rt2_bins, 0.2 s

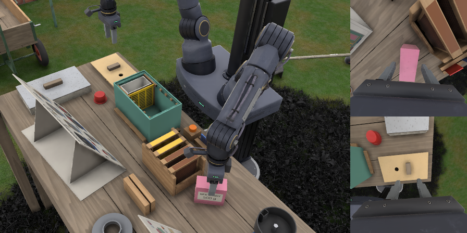R 408 -337 183, 0 0 -100, 11 -99 0, 45. L 422 459 100, 0 0 -100, -61 -79 0, 70. Base. Camera 903 936 1049, -40 -59 -71, -85 52 4

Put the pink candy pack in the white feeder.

0 128 128 128 128 128 128 152 128 128 128 128 128 128 153 128 128 128
